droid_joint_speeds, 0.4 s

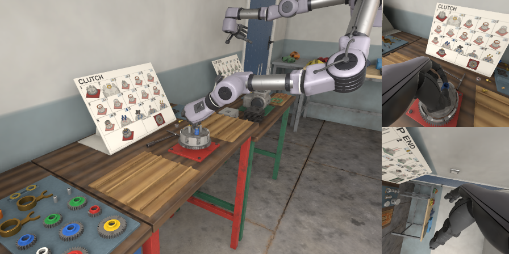R joints 71 -4 17 104 97 -152, 643 -364 338, -59 -67 -45, 68 -71 16, 96, tips 15 -12 123, 26 105 124, 5 106 125, -16 106 122, -40 102 103. L joints -8 43 88 51 -35 50, 487 502 118, 33 -55 -77, -76 -63 12, 3, tips 14 -33 108, 22 -57 110, 5 -45 63, -12 -42 56, -28 -40 51. Torso joints 599. Base. Camera 8 1292 492, 49 -78 -40, -84 -54 2

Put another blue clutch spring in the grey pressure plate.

[0.00, 0.00, 0.00, 0.00, 0.00, 0.00, 0.00, 0.000, 0.000, 0.000, 0.000, 0.000, 0.000, 0.000, 0.000, 0.000, 0.000, 0.000, 0.000, 0.000, 0.000, 0.000, 0.14, 0.06, -0.34, 0.71, 0.14, -0.49, 1.00, 0.000, 0.000, 0.000, 0.000, 0.000, 0.000, 0.000, 0.000, 0.000, 0.000, 0.000, 0.000, 0.000, 0.000, 0.000, 0.000, 0.000, 0.000, 0.000]
